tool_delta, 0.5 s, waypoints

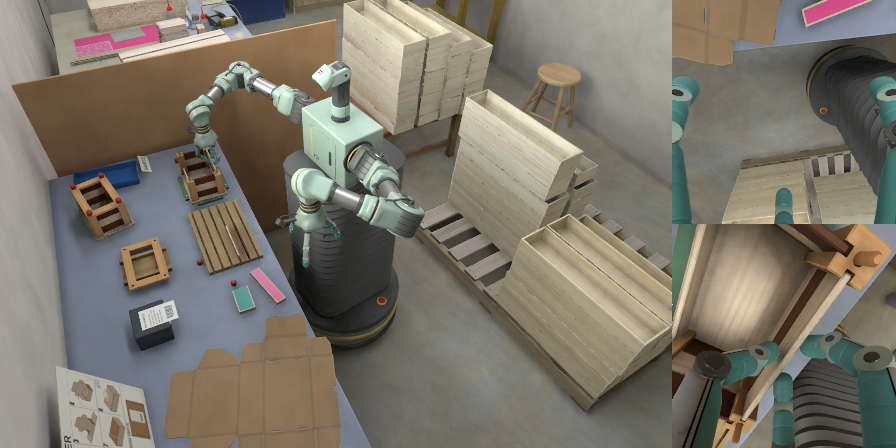R -527 1331 1679, 3 100 0, 91 -3 42, 25, tips 0 -13 147, 22 11 145, -22 11 146. L -72 1125 1020, 0 100 0, -76 0 65, 142, tips 0 82 147, 71 -41 147, -71 -41 147. Base. Camera 1444, 0 72 70, 100 0 0

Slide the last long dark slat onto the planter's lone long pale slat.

R500500500500500500513t500501500i508506501m492506501 L500500500500500500500 B500500500
